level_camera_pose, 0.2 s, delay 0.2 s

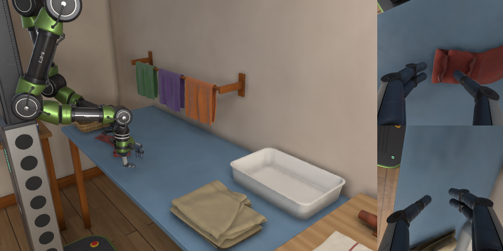R -250 690 1303, 27 85 44, 43 -52 74, 34, tips 0 -26 146, 12 25 146, -12 25 146. L -378 771 1582, -3 99 11, -18 -11 98, 51, tips 0 35 146, 12 -34 147, -12 -34 147. Base. Camera 811, -1 38 93, 100 3 0
R437672576527585544543448574034t500500500i500500500m500500500 L406693646497599511482489598051t500500500i500500500m500500500 B500500500

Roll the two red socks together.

L406699647499600506484494598045t500498500i500504500m500502501
